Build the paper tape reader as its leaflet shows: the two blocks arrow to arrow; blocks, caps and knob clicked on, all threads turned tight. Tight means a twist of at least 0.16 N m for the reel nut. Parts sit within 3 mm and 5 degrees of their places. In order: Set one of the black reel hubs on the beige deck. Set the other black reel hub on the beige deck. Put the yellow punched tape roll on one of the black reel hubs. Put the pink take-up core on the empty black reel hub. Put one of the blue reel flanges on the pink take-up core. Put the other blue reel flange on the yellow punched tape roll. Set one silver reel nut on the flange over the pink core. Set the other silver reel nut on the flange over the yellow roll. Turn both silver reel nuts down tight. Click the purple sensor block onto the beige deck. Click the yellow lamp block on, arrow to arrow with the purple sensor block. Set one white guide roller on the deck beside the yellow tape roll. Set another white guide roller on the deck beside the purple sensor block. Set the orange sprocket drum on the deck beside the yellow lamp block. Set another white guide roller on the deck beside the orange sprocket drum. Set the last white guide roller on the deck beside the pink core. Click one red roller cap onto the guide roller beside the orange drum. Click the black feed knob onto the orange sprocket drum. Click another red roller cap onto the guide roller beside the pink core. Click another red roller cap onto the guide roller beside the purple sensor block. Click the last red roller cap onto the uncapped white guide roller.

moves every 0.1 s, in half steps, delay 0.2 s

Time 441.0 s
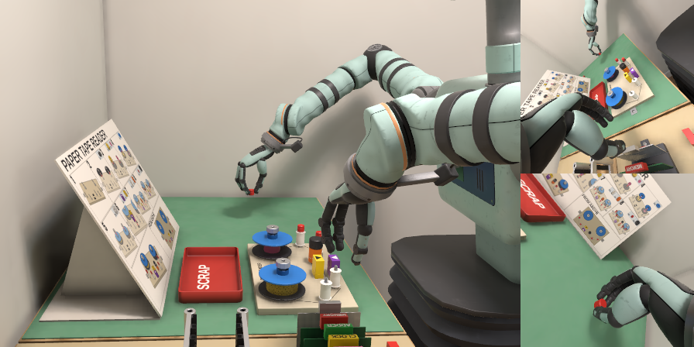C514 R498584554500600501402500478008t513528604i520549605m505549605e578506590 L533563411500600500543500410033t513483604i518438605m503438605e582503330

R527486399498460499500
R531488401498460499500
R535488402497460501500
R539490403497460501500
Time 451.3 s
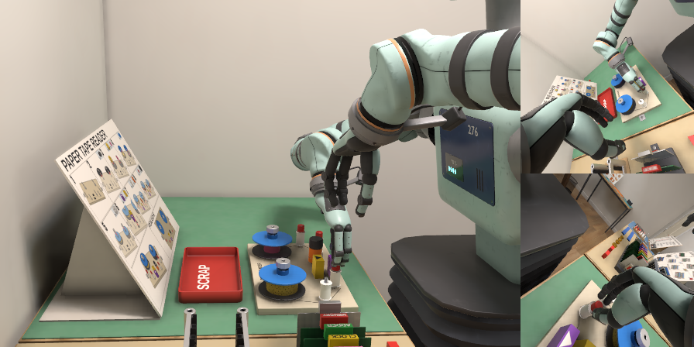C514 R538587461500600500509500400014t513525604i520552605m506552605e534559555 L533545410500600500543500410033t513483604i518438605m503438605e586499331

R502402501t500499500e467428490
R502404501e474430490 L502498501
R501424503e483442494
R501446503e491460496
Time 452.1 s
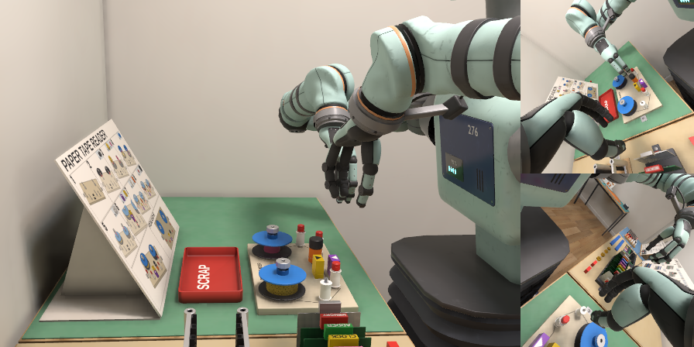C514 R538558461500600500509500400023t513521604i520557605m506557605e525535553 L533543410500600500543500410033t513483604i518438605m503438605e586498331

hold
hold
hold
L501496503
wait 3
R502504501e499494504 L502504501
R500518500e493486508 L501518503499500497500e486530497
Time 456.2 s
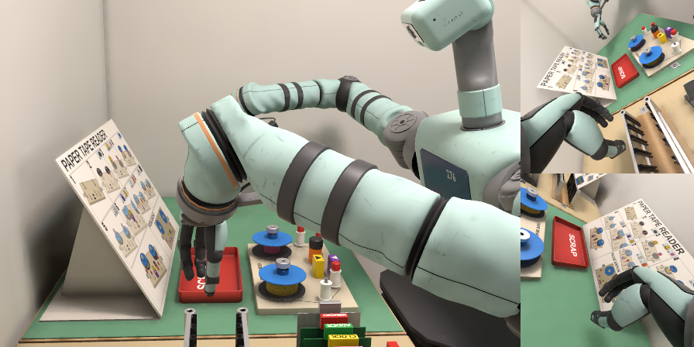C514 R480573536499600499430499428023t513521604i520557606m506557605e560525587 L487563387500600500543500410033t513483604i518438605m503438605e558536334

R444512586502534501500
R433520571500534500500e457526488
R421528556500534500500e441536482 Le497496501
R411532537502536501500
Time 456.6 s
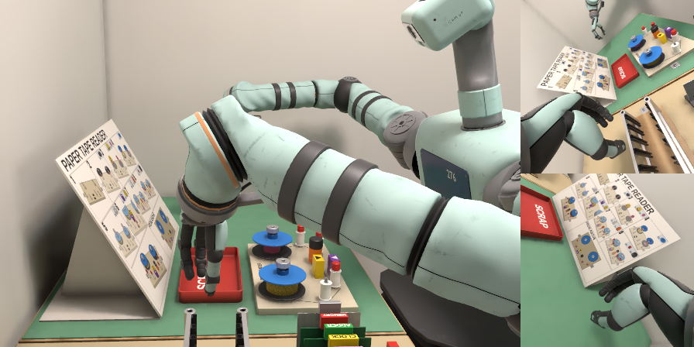C514 R469574557499600500416499446023t513521604i520557606m506557605e559527587 L487563387500600500543500410033t513483604i518438605m503438605e558536334

R408536519502534501500
R405538503501532503500
R405540492503530503500
R416536485504524501500
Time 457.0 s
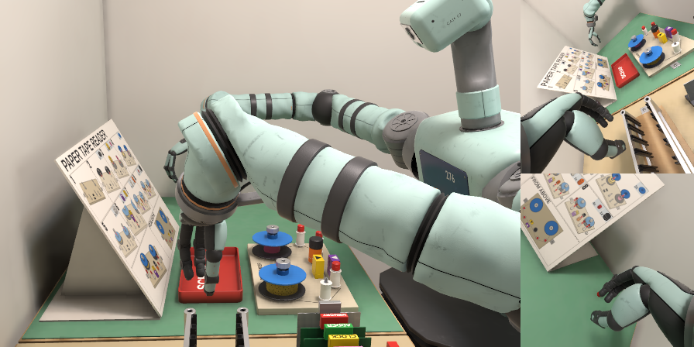C514 R450582567500600499405500470023t513521604i520557606m506557605e545536581 L487563387500600500543499410033t513483604i518438605m503438605e558535334

R435528484502518501500
R462516488501512503500
R486504492
hold
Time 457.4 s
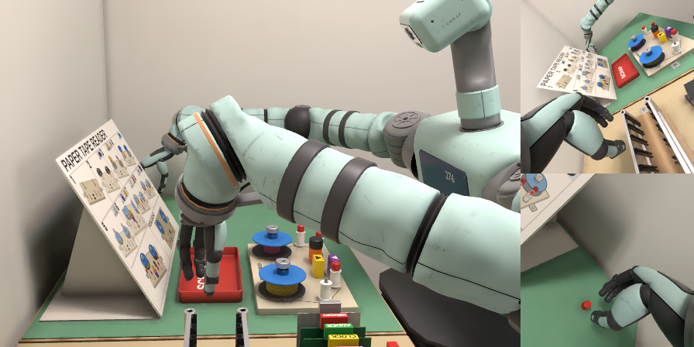C514 R432590567501600499401500488023t513521604i520557606m506557605e528544568 L487563387500600500543499410033t513483604i518438605m503438605e558535334

hold
hold
hold
hold
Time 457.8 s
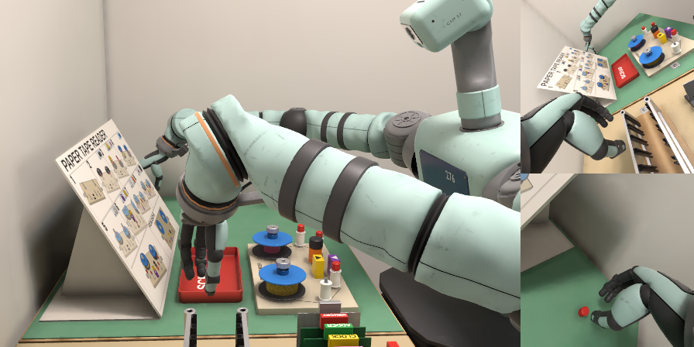C514 R430591566499600500400499490023t513521604i520557606m506557605e527544566 L487563387500600500543499410033t513483604i518438605m503438605e559535334

R505496493 L501498498
hold
hold
hold
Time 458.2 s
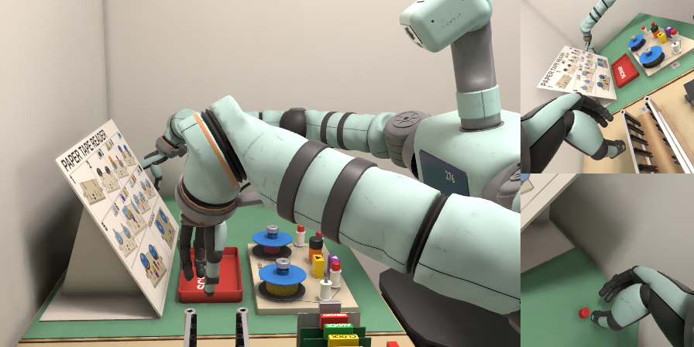C514 R430591565499600500400499490023t513521604i520557606m506557605e527544566 L487563387500600500543499410033t513483604i518438605m503438605e558535334

R504508500
R506522500
R506536502501500498500
R506542502
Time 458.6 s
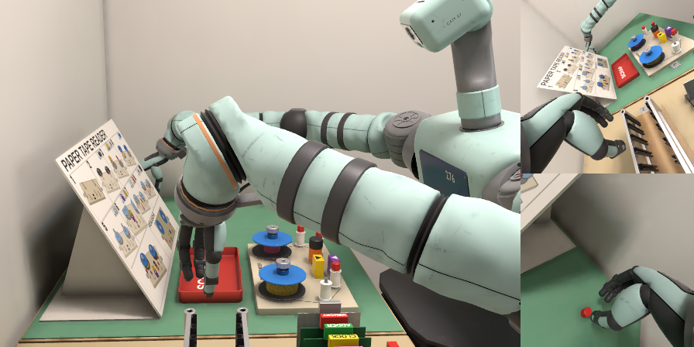C514 R430593565499600500400499490023t513521604i520557606m506557605e527545566 L487563386500600500543499410033t513483604i518438605m503438605e558535334

R504534500
R504520500
R504506500
hold
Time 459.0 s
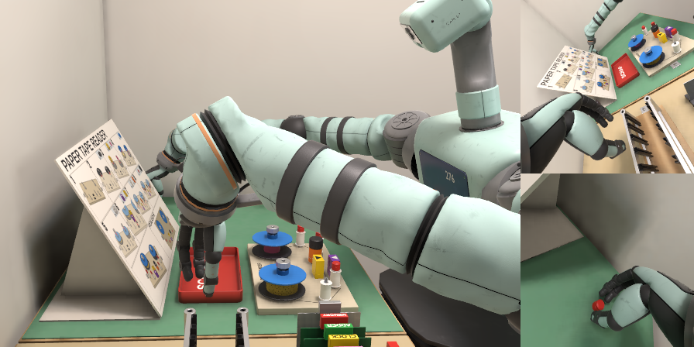C514 R430602566500600500400500490023t513521604i520557606m506557605e526549566 L487563387500600500543499410033t513483604i518438605m503438605e558535334

R503496499
Rt500505500i500493500m500495500
hold
Ri500493499m500495500
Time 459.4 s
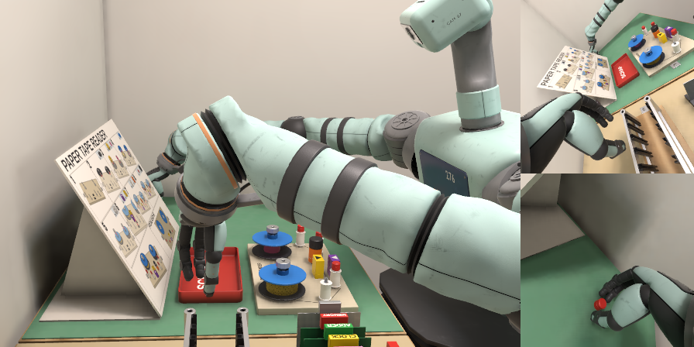C514 R430602566500600500400500490023t513521604i520557606m506557605e526550565 L487563387500600500543499410033t513483604i518438605m503438605e558535334

Rt500504500i500493499m500494500
Rt500504500i500494500m500495500
Rt500502500i500497500m500494500
Rt500501500m500499500
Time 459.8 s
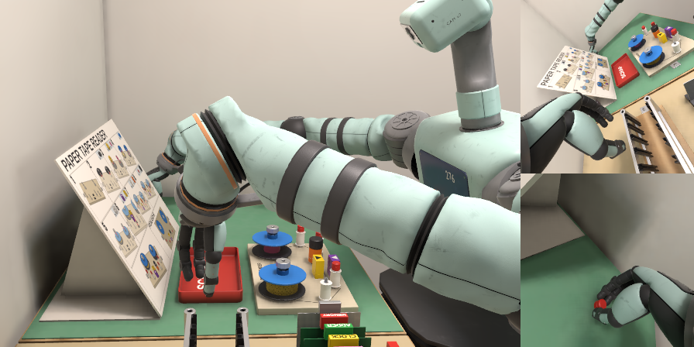C514 R430602566500600500400500490011t513526605i520549605m506550606e526550565 L487563387500600500543499410033t513483604i518438605m503438605e558535334

Rt501506498i499498498m499498498
Rt501509498i499497499m499497498
hold
R504488500i499495499m500496499
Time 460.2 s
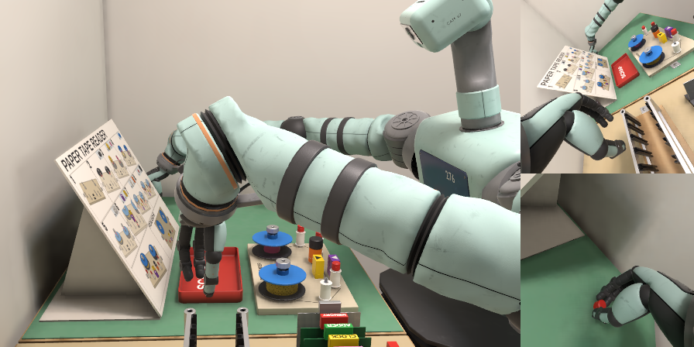C514 R430602566500600500400500490009t513526605i520548605m505549605e526550565 L487563386500600500543499410033t513483604i518438605m503438605e558535334

R504474500
R513458499500496500500
R530444501500490500500
R554442505500480500500e541464543
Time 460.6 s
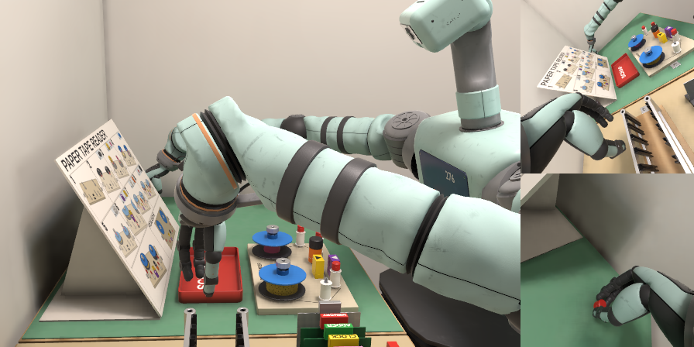C514 R431599566500600500401500490008t513527605i520548606m505548606e527549566 L487563387500600500543499410033t513483604i518438605m503438605e558535334

R576448507500470500500
R591456509500466500500
R600464506498466499500
R603468494498468499500
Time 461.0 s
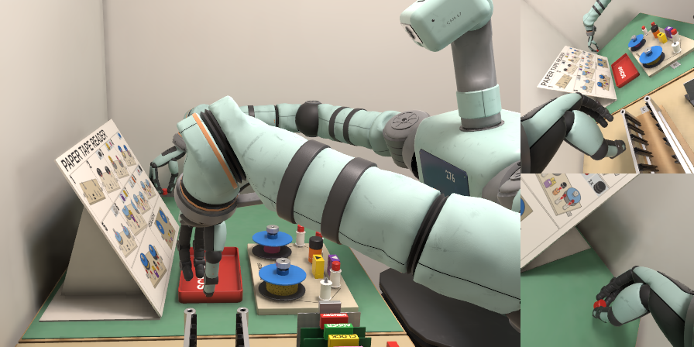C514 R443588567500600501404500473008t513527605i520548606m505548606e537541576 L487563387500600500543500410033t513483604i518438605m503438605e559535334

R603472477499468497500
R597478458499466497500
R586482441499464497500
R576486428499464497500
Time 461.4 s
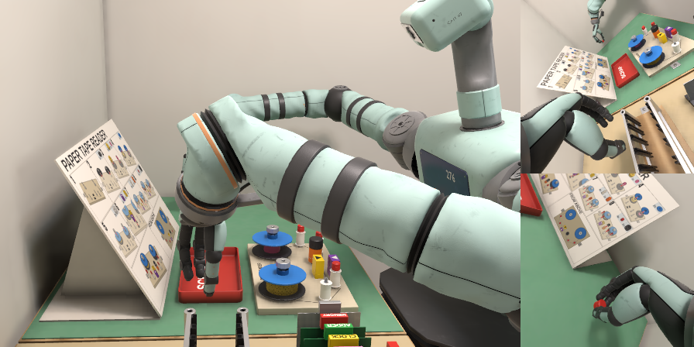C514 R465582564499600501413500450008t513527605i520548606m505548606e555532586 L487563387500600500543499410033t513483604i518438605m503438605e558535334

R569492419496464499500
R564494411496466499500
R559496407499468497500
R556498403499468497500
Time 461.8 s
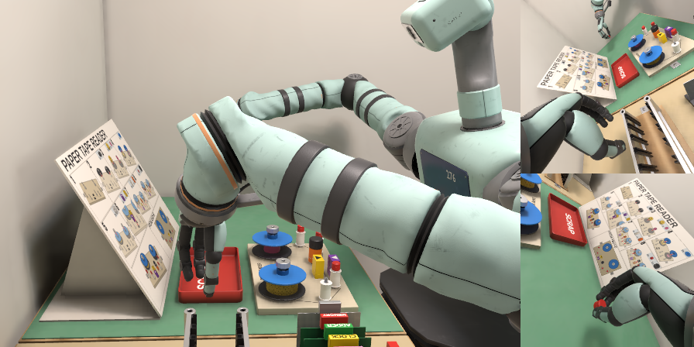C514 R481580547499600501430500429008t513527605i520548606m505548606e564524588 L487563387501600500543499410033t513483604i518438605m503438605e558535334

R552496402498468499500
R551496404498470499500
R553498405498470499500e464522493
R554498403498470499500e454524487
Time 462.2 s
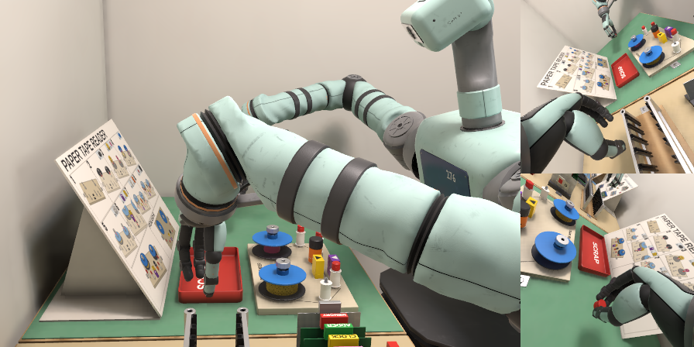C514 R492580526500600501448501415008t513527605i520548606m505548606e563525588 L487563387500600500543499410033t513483604i518438605m503438605e558535334

R554496403498470499500
R553496405498468499500
R553496405500468500500t500508497
R552498406500470500500
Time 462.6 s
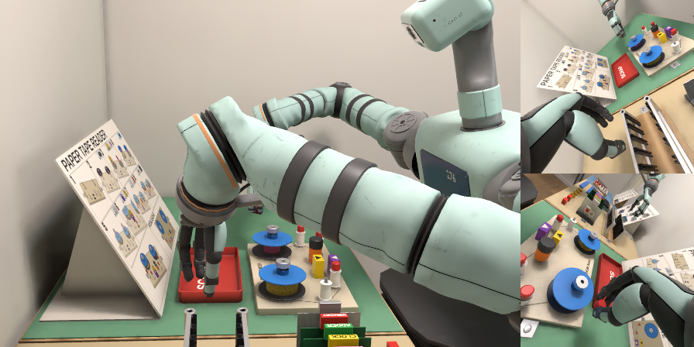C514 R504580504500600501469500405008t513527605i520548606m505548606e555530586 L487563386500600500543499410033t513483604i518438605m503438605e558535334

R552498406498472499500
R553496405498470499500
R553496405498470499500
R552500406498468499500
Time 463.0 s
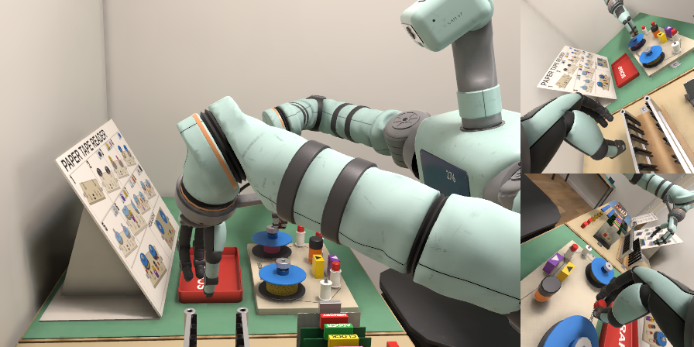C514 R515580483500600501492501400008t512527604i520548606m505548606e539538577 L487563386500600500543499410033t513483604i518438605m503438605e558535334

R551502410498466499500
R548504413498466499500
R545508421497468501500
R537516435497474501500
